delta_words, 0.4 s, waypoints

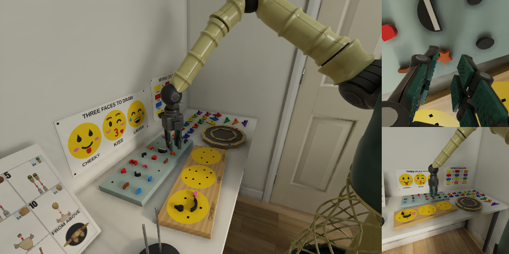R -76 430 712, 1 100 0, 86 0 51, 27. Base. Camera 510, 0 43 90, 100 0 0

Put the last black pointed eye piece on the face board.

R left 27 down 12 away 84 cw 43 B500500500
